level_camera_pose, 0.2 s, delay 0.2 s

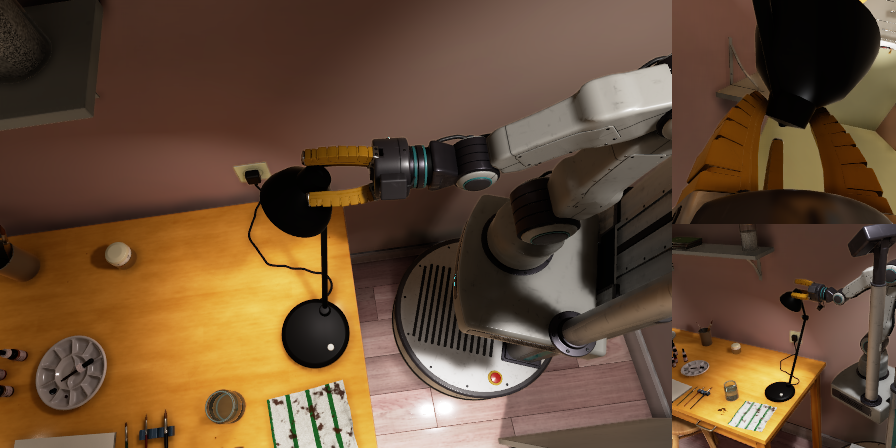R -79 608 332, -100 -1 -3, 3 44 -90, 55. Camera 1910, -6 92 38, 100 6 0
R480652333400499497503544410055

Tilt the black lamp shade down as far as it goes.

R480652334400500498502561420046
